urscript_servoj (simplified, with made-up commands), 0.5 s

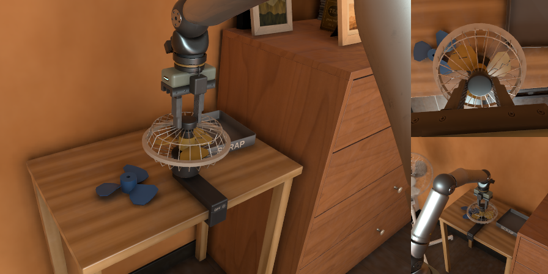R joints 8 32 10 86 -6 63 2, 610 -18 167, 0 0 -100, 0 -100 0, 44. Torso joints 381. Camera 34 387 521, 68 -54 -49, -60 -80 6
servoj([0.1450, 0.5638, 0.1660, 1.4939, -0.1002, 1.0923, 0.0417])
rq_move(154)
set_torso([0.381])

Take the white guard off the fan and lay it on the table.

servoj([0.1457, 0.5523, 0.1666, 1.4845, -0.0981, 1.1123, 0.0397])
rq_move(181)
